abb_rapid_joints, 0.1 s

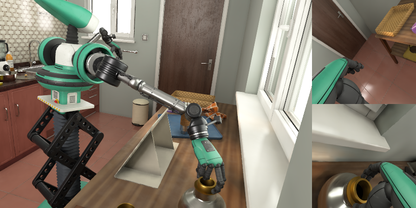R joints 80 120 -105 58 -104 49 -121, -19 -891 159, -5 1 -100, -31 -95 1, 60, tips 15 9 124, 24 83 125, 6 85 126, -10 42 57, -22 41 52. L joints 64 47 -25 100 52 -101 25, 546 295 367, 0 0 -100, -100 0 0, 96, tips 15 12 123, 21 -106 124, 4 -106 125, -13 -107 122, -28 -104 102. Torso joints 303. Base. Camera -602 -1156 597, 72 62 -30, 67 -74 7
T_ROB_R: MoveAbsJ [80.0,119.9,-104.8,57.7,-104.4,49.0,-121.0], vmax, fine, tool0;
T_ROB_R: g_MoveTo 59.8;
T_ROB_R: Set_thumb [14.8,9.2,124.5];
T_ROB_R: Set_index [24.0,83.2,125.3];
T_ROB_R: Set_middle [6.1,84.9,125.6];
T_ROB_R: Set_ring [-10.3,42.5,56.8];
T_ROB_R: Set_little [-22.1,41.0,51.5];
T_ROB_L: MoveAbsJ [63.9,46.8,-24.6,100.3,51.9,-100.9,24.8], vmax, fine, tool0;
T_ROB_L: g_MoveTo 96.0;
T_ROB_L: Set_thumb [15.0,12.0,123.1];
T_ROB_L: Set_index [21.1,-105.6,124.2];
T_ROB_L: Set_middle [4.0,-106.2,125.3];
T_ROB_L: Set_ring [-12.6,-106.9,121.5];
T_ROB_L: Set_little [-28.1,-104.4,102.2];
Set_torso [303.4];
Set_base [0.0,0.0,0.0];

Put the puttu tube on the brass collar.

T_ROB_R: MoveAbsJ [78.1,121.2,-101.3,59.0,-104.3,50.8,-121.7], vmax, fine, tool0;
T_ROB_R: g_MoveTo 62.7;
T_ROB_R: Set_thumb [14.8,7.6,124.5];
T_ROB_R: Set_index [24.0,84.7,125.3];
T_ROB_R: Set_middle [6.0,85.4,125.6];
T_ROB_R: Set_ring [-9.8,40.4,62.3];
T_ROB_R: Set_little [-21.5,39.6,56.1];
Set_base [0.2,0.0,0.0];
